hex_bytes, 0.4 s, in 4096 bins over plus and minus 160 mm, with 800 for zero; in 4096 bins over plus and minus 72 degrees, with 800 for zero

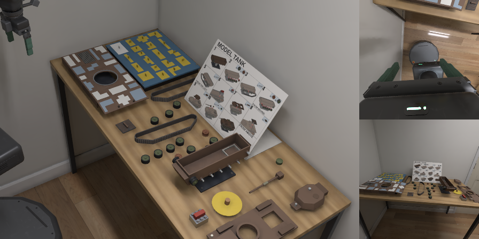R -530 973 1420, 0 100 0, 74 0 -67, 110. Base. Camera 2102, 4 68 73, 100 -5 0

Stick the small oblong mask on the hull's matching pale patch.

812800805800800800000DDB8EF756
